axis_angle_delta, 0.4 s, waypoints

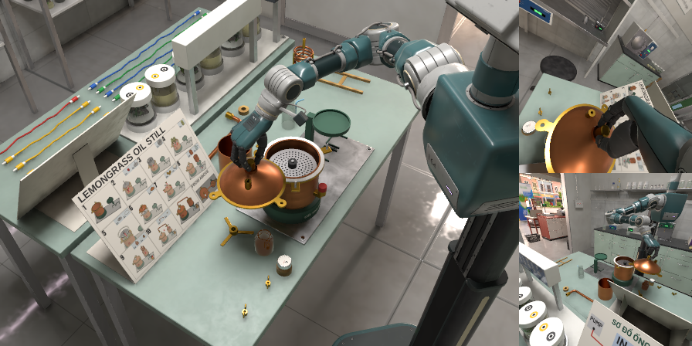R 421 -305 301, 0 1 -100, 94 35 0, 14, tips 15 30 124, 24 58 126, 5 60 125, -10 42 56, -22 42 51. Base. Camera 575 615 1250, -13 -67 -73, -98 20 -1

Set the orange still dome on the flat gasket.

position: -5.4 -4.0 1.4; rotation: -0.01 0.00 1.00 26.2; gripper: 0.0; thumb: 0.1 1.7 -0.6; index: -0.2 -0.8 -0.3; middle: 0.0 -0.8 -0.4; ring: 0.0 0.0 0.0; little: 0.1 0.0 0.0
base: 0.0 0.0 0.0
